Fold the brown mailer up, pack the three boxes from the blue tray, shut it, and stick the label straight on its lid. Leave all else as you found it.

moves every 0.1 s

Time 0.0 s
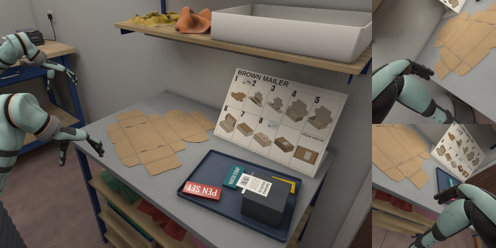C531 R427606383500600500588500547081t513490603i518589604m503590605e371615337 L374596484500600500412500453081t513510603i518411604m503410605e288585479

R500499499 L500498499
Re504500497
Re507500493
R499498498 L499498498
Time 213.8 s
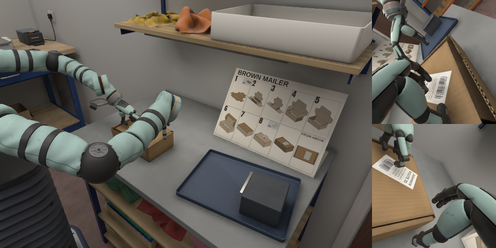C531 R480625447495599511499489599065t513501605i518578605m503578605e450587355 L445632464519598500411517543030t513490591i513431592m505464562e356579515

R494498502503482499500
R494499502503483500500
R494499501503483500500
R493500500503482500500t500502500i500497500m500499500
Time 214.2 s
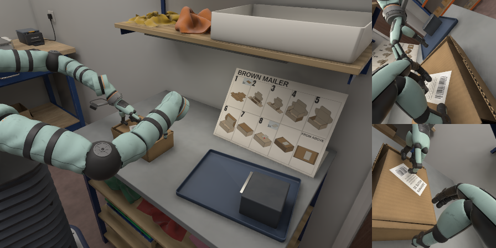C531 R477625448491599515469483594065t513501605i518578605m503578605e450589360 L445632464519598500411517543030t513490591i513431592m505464562e356579515

R492500499503482500500t500500499i500499500
R493500499502483500500t500503500i500497500m500498500
R493501499502483500500t500499500i500501500m500499500
R493501498503482500500m500501500
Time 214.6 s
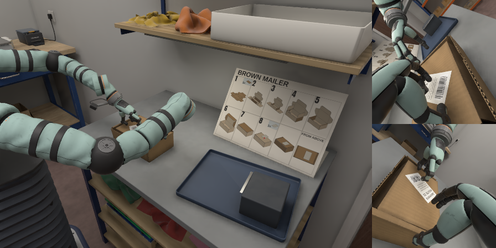C531 R475626448487598516445479581062t513502605i517576605m503577605e450590366 L445632464519598500411517543030t513490591i513431592m505464562e356579515

R493502498503483500500m500501500
R494508500501490500500
R495514502
R496514501
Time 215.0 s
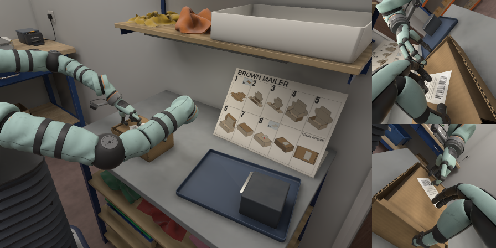C531 R473631448484597516433477570064t513501605i518577605m503578605e450592371 L445632464519598500411517543030t513490591i513431592m505464562e356579515

R497509501
R498505501
R498503500
R498503500
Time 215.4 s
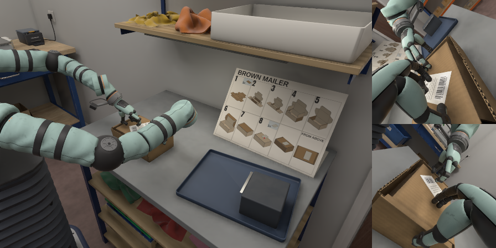C531 R472633448484597517433476570064t513501605i518577605m504578605e449594372 L445632464519598500411517543030t513490591i513431592m505464562e356579515

hold
hold
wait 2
Rm500499502 L500498501
hold
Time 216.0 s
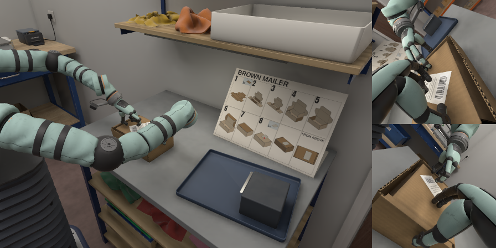C531 R472633448484597518433476570064t513501605i518577605m504578604e449594372 L445632464519598500411517543030t513490591i513431592m505464562e356579515

hold
hold
L499501500
L499503500
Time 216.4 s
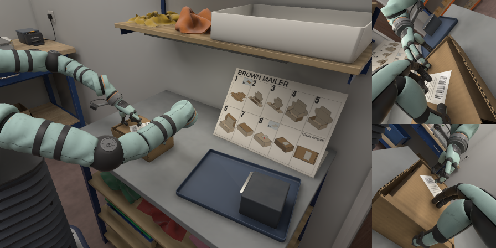C531 R472633448484597518433476570064t513501605i518577605m504578605e449594372 L445632464519598500411517543030t513490591i513431592m505464562e356580515

R498503501498500499500 L499503500
L499502500
L500500500
L502499499
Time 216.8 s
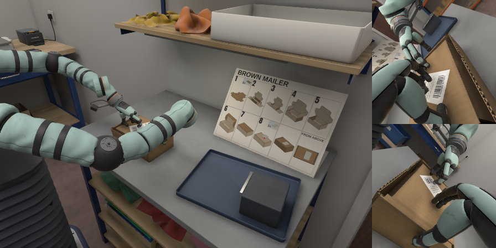C531 R472633448484597518433476570064t513501605i518577605m504577605e449594372 L445633464519598500411517543030t513490591i513431592m505464562e356580514

Rm499500501 L503499499
L502499499
L502499499
L503499499
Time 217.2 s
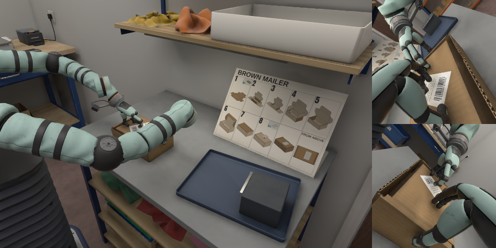C531 R472633448484597518433476570064t513501605i518577605m503577605e449594372 L446633464519598500411517543031t513491591i513431592m505464562e357580513

Rm500501501 L503499498
L503500498
hold
L502500499
Rm500502502 Lt500497500
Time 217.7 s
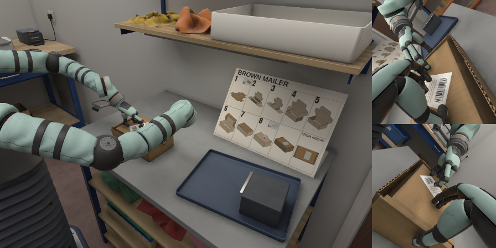C531 R472633448484597518433476570064t513501605i518577605m503576605e449594372 L447633463519598500411517543032t513492591i513431592m505464562e358580512

Lt500497499
Rm500503502 Lt500496499
Rm500503501
hold
Rm500504501 L503499498t499496499
Lt499496499
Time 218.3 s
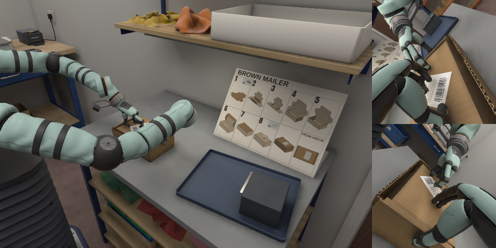C531 R472633448484597518433476570065t513500605i518577605m503579606e449594372 L448633463519598500411517543030t513490591i513431592m505464562e358580512

Rm500501500 L503498499
Rt500506501i500496501m500497500 L503498499
Rt500512500i500492500m500494499 L502497499
Rt501520500i500488500m501492500 L501497499
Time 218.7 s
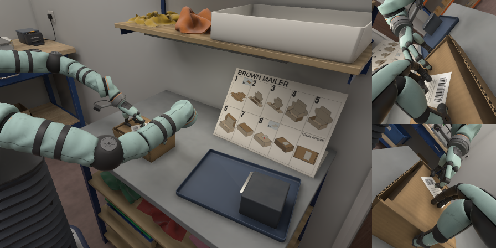C531 R472633448484597517433476570064t512501605i517575606m503579605e449594372 L449633463519598500411517543030t513490591i513431592m505464562e359580512

Rt501520500i500489500m501492500 L501496499t499497498
Rt501518500i500491500
Rt501512500i500494500m500494500 L501497499
Rt501508500i500497500m500496500
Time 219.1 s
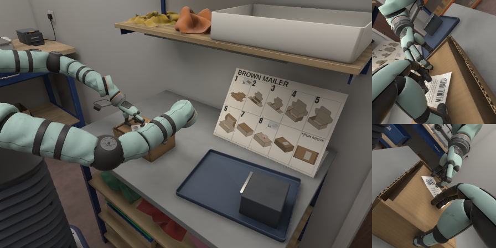C531 R472633448484597517433476570061t512501605i517573606m503577605e449594372 L449632463519598500411517543030t513490591i513431592m505464562e359580512

Rt501506500i500499500m500497500
Rt501504500i500501500m500498500 L501498499t498497498
Rt501503500
Rt501502501i500502500m500499501
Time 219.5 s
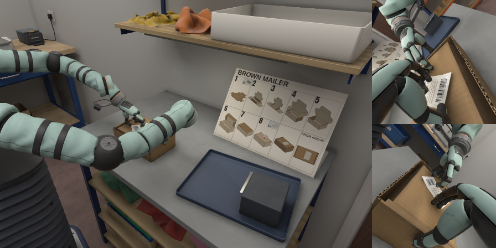C531 R472633448484597517433476570063t512500604i517574605m503577604e449594372 L449632463519598500411517543030t513490591i513431592m505464562e359579512

hold
Rt501502500i500502500m500500501 L501498500500498500500
L502496501499491500500
Rt501506500i500499500m501499501 L504495503499485500500t499498498e503501497
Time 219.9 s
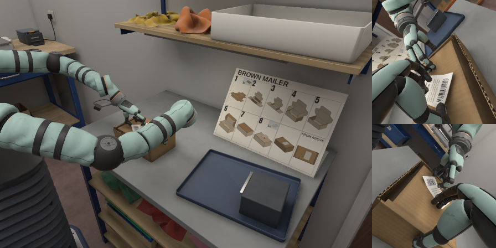C531 R472633448484597517433476570064t512499604i517575605m503576604e449594372 L449632463518598501409517537029t512489591i513431592m505464562e359580511

Rt501505501 L504495503499484500500
Rt501504501i500499500m501499501 L503495503499484500500
Rt501503501i500501500 L503495503500484499500t500499499
Rm500500501 L503495504500484499500
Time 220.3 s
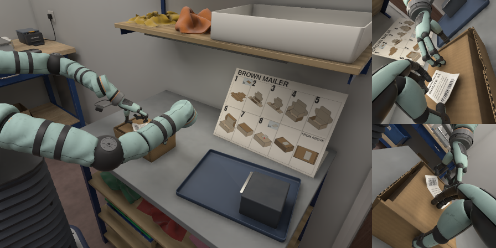C531 R472633448484597517433476571064t512499604i517575605m503577604e449594372 L451630465518598505402517511029t512489590i513431592m505464562e360581510

Rt501503500 L503496504499484499500t500500499
Rt501505500i500499500m500499501 L503497504499484500500
Rt501507501i500498500 L503497504499484500500
Rt501506501 L502497504500484499500t501501499
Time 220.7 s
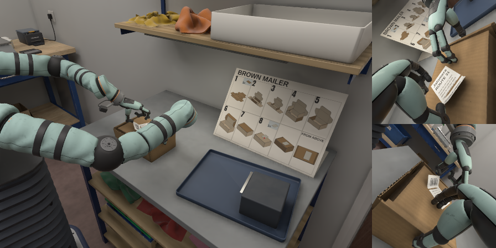C531 R472633448484597517433476570064t512499604i517574605m503577604e449594372 L452628467516598507402517487029t511489590i513431592m505464562e362582507

Rt501504501i501500500 L502497504500484499500
Rt501503500i500501500 L502497504500486499500
L500498502500492499500t502502499
hold
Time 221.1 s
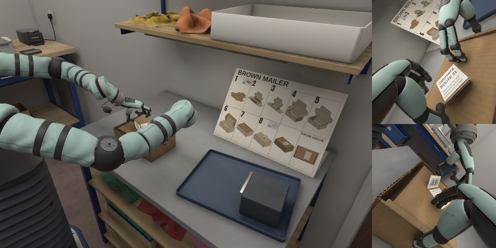C531 R472633448484597517433476570064t512499604i518575605m503577604e449594372 L453627468515598510406517472029t512489590i513431592m505464562e364584504

Rm500499501
Rt501502501 L499500500500500500500
Ri500501500 L500499500500499499500
L502497501500496496500t502502500
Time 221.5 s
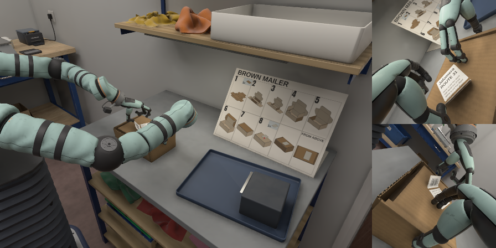C531 R472633448484597517433476570065t512499605i517575605m503577604e449594372 L453627468517598510406519471029t512489590i513431592m505464562e364584503

Rt501503500 L502495501501496493500e501500498
Rt501508500i500497500m501498500 L502494501502498491500
Rt501512500i500494500m500497500 L502494501504499489500
Rt501510501i500496500m500497501 L502495501505499487500t500500499
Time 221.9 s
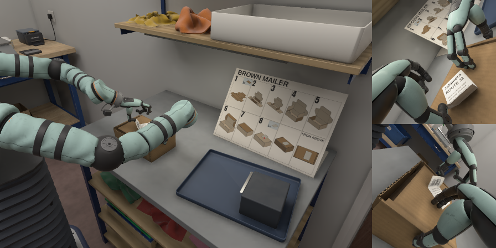C531 R472633448484597517433476570063t512500604i517575605m503577604e449594372 L454625469528595514410531469031t514491591i513431592m505464562e363585504

Rt501506501i500498500m500497501 L501495502505500485500t499499500
Rt501504501i500499500m500498501 L500495501505500485500
Rt501503500 L500496501505500485500t499500500
Rt501503500i500501500m500499501 L500497501505500484500
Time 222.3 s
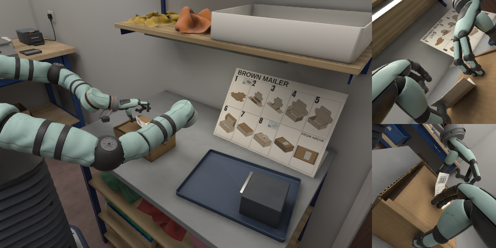C531 R472633448484597517433476570063t512500604i517574605m503577604e449594372 L456623469551584522421555472030t513490591i513431592m505464562e361590504

Rt501502500 L500498501505500486500e497509499
L499499501504500490500
Ri500501500 L499501501502500494500
Rt501501500 L499503500499500501500
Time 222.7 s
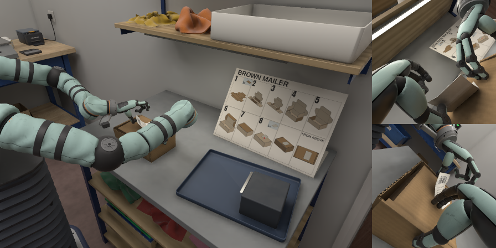C531 R472633448484597517433476570064t512499604i517575605m503577604e449594372 L457624469560576525428565475030t513490591i513431592m505464562e359594504

Ri500501500 L499505499497500508500
L500505498496500513500
L501503497495500513500
L500501498497500508500
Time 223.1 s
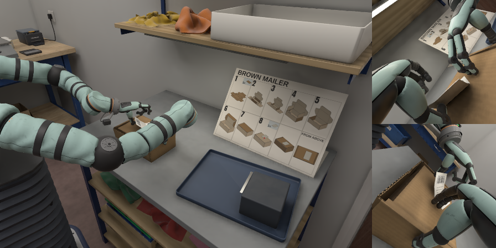C531 R472633448484597517433476570065t512499604i517576605m503577604e449594372 L457626468547586520419551471030t513490591i513431592m505464562e361592503

Le503494499
hold
hold
Ri500501500 L497498497501501494500t500496500i500503500
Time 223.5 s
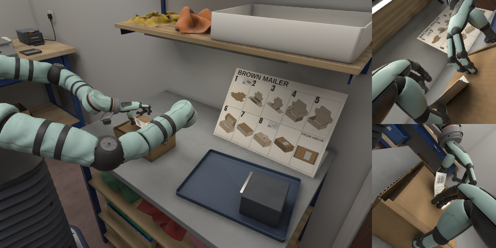C531 R472633448484597517433476570065t512499604i517576605m503577604e449594372 L457626468547586520419551471030t513490591i513431592m505464562e362590503

L495497493502501489500i500504499m500500499
L493497492503501487500t500498500i500502500m501500500
L492498492504500487500t501494500i501506500m501500500
L492499493504500488500t502490500i501510501m500500501
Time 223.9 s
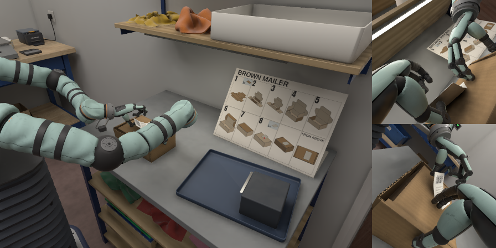C531 R472633448484597517433476570066t512499604i517576605m503577604e449594372 L454625465562575524430567475023t513485591i513436591m506464562e359596502

L493499493503500491500t500498499i500503499m499500500
L494500495502500495500t500502500i500501500
L495501497t500499500i500504500
L497500498t501492500i500505500e501499500
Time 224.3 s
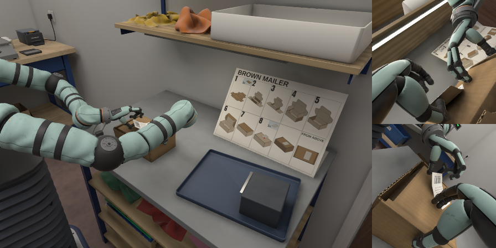C531 R472633448484597517433476570066t512499604i517576605m503577604e449594372 L452626463567570526434572477017t514483591i514441592m505464562e358600501

Lt501489500e502497500
Lt501496500i501505500
Li500505500
Lt500501500
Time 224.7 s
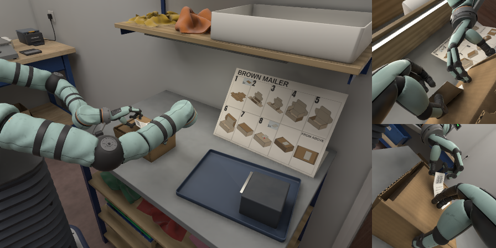C531 R472633448484597517433476570066t512499604i517576605m503577604e449594372 L453626462567570526434572477008t515476591i515447592m505464562e358599501

Lt500499500i500502500
Lt500497500
Lt500498499i501504499
L499500501i500502500
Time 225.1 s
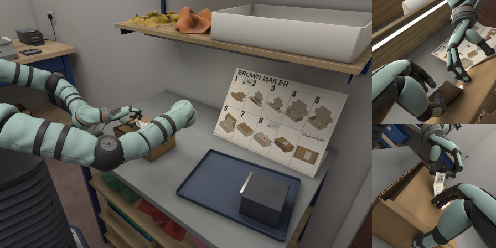C531 R472633448484597517433476570066t512499604i517576605m503577604e449594372 L453626462567570526434572477005t515474591i515449592m505464562e358599501

L499501501t500496500i501505500
Li500505500
hold
Lt500497500i500505500
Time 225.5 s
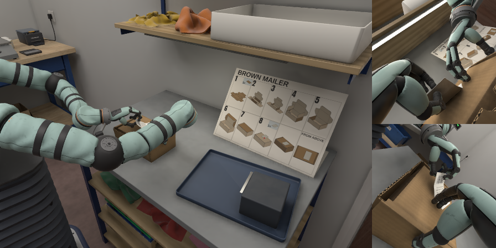C531 R472633448484597517433476570066t512499604i517576605m503577604e449594372 L453626463567570526434572477000t515471591i516454592m505464562e358599501

Lt500496500i501505500
hold
Lt500496499
Lt500495499i500501499
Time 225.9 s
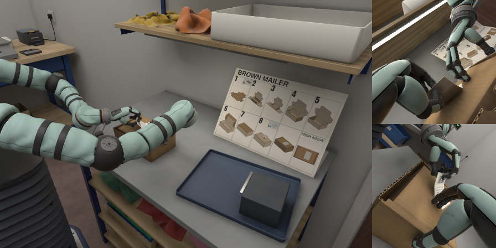C531 R472633448484597517433476570066t512499604i517576605m503577604e449594372 L453626463567570526434572477000t515468591i516457592m505464562e358599501

Lt500497499i500502499
Lt501494496i501507495m500500499
Lt502489493i503513491m501500497
Lt502485490i503516488
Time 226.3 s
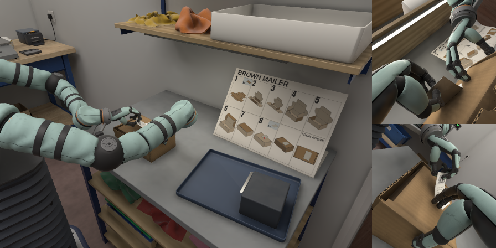C531 R472633448484597517433476570066t512499604i517576605m503577604e449594372 L453626463567570526434572477000t515467590i517458592m505464561e358599501

Lm500500497
Lm500500497
L500496501t503485490
L502493502m500500497
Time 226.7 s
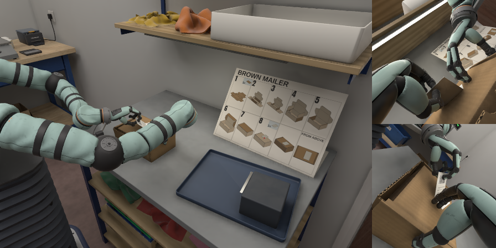C531 R472633448484597517433476570066t512499604i517576605m503577604e449594372 L453625463567570526434572477000t515467591i516458592m505464557e358599501

L502492502
L501493501
Rm500499501 L500493500m500500498
L500492500
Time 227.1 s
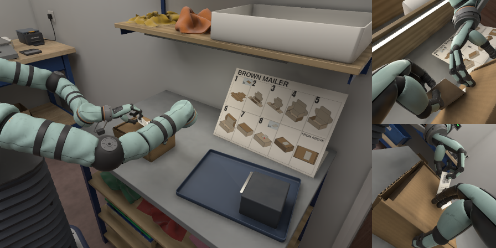C531 R472633448484597517433476570066t512499604i517577605m504578605e449594372 L454624463567570526434571477000t515467591i516458592m505464555e359598501

L500494501
L500496501m500499498
L500497501
hold
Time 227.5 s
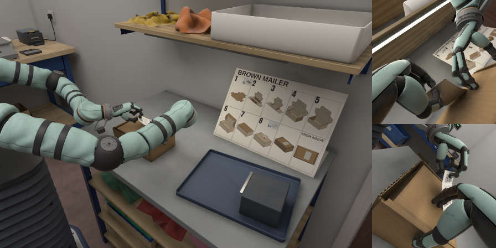C531 R472633448484597517433476570066t512499604i517577605m503579605e449594372 L455622463567570526434572477000t515467591i516458592m505463553e359597501

hold
hold
L498497500
L498495501
L497494501
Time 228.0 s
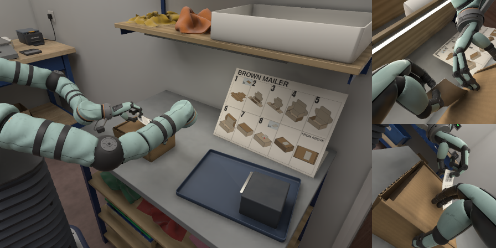C531 R472633448484597517433476570066t512499604i517577605m503579605e449594372 L454621463567570526434572477000t515467591i516458592m505463553e359597502

L496493501
L496493502e500496504
L495493502e500495505
L495493501
